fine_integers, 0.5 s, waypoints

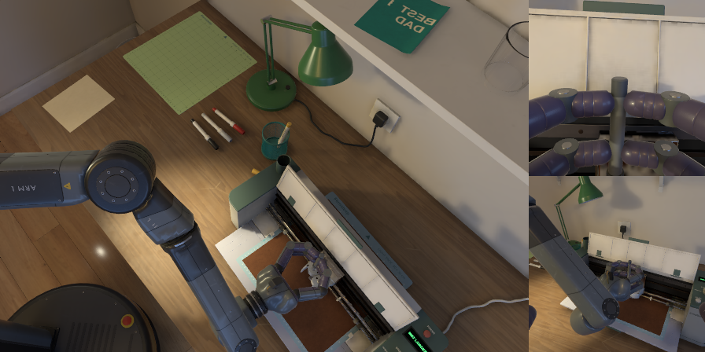R 589 -94 405, 40 89 -23, 92 -40 3, 151, tips 22 -87 176, 22 87 176, -22 87 176, -22 -87 176. L 810 270 156, 79 61 2, 61 -79 2, 6, tips 22 14 155, 22 -11 155, -22 -13 155, -22 13 155. Camera 656 2 1122, 0 44 -90, 100 5 3
58893,-9363,40491,-16996,-11430,-13816,15130,2211,-8740,17601,2211,8720,17607,-2211,8720,17607,-2211,-8720,17607,81013,26972,15605,-18271,-6400,-18739,583,2212,1353,15535,2211,-1150,15458,-2211,-1263,15491,-2211,1269,15502

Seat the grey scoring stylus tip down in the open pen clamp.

58886,-9346,40490,-16999,-11427,-13821,15130,2211,-8739,17601,2211,8718,17607,-2211,8718,17607,-2211,-8718,17607,81027,26944,14488,-18277,-6396,-18738,0,2211,899,15211,2211,-449,15064,-2211,-265,14967,-2211,232,14959
